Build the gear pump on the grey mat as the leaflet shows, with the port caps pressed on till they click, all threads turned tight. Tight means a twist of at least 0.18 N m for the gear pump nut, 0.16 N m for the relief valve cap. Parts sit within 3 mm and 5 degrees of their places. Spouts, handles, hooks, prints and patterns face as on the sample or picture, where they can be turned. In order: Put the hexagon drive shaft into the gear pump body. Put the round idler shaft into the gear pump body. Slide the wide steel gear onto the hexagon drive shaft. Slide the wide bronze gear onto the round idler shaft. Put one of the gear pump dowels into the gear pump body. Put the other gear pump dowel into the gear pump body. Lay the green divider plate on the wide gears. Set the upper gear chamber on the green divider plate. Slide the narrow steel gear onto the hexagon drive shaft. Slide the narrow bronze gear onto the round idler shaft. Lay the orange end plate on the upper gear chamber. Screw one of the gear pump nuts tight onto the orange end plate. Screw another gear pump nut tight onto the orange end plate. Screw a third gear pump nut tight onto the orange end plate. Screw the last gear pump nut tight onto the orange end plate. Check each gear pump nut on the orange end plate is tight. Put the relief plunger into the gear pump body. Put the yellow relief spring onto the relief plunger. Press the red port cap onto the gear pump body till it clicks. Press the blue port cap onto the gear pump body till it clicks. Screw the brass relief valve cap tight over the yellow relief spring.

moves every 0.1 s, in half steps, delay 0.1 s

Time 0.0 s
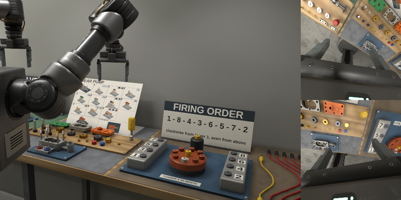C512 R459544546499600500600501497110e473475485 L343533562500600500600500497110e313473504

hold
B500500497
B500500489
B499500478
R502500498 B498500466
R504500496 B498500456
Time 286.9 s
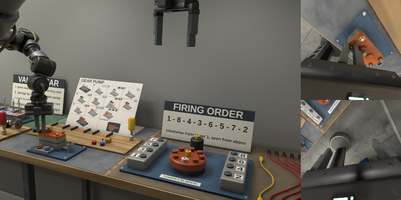C512 R514501419499600501561501421110e477433370 L380602530500600500598500517013e350503574

hold
L500492500
L500480500
L502466502500496500500
L502456506500484500500
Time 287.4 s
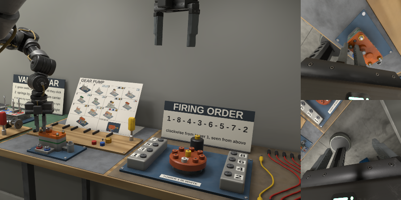C512 R514501420499600501561501421110e477433370 L381600531500600500598500518017e350502574

L505458510500474500503
L507470513500464500500
L507484515500460500500
L507494517500460500500e498488498
L507498517500460500500
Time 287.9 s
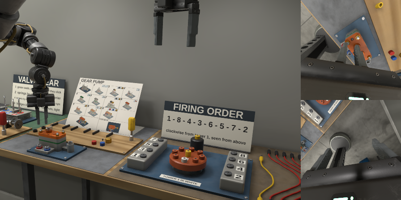C512 R514501419499600501561501421110e477433370 L382593533500600500593500538020e347496575

L507502517500460500500
L507506515500458500500
L507510515500460500500
L505512514500464500500
L505514512500468500500
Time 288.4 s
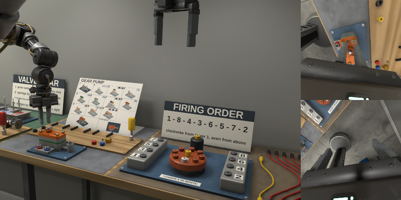C512 R514501419499600501561501421110e477433370 L384594537500600500573500568020e346496575

L505518510502474500500
L504520506502482500500
L502516502500490500500
L500508502
hold
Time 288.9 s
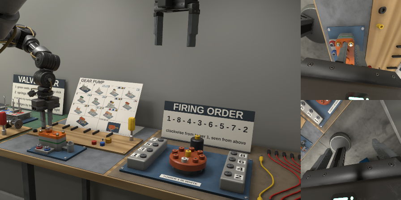C512 R514501420499600501561501421110e477433370 L384598539500600500561500579020e346499575

L498500500
hold
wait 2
L498508500500496500500
L498514500500492500500
L496520500
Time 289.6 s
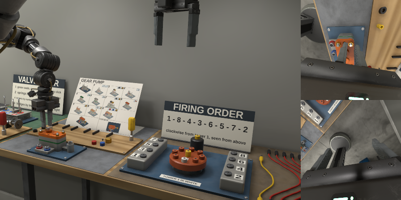C512 R514501419499600501561501421110e477433370 L384598539500600500561500580020e346499575

L498520500
L500514502
hold
hold
L500500498500500500480
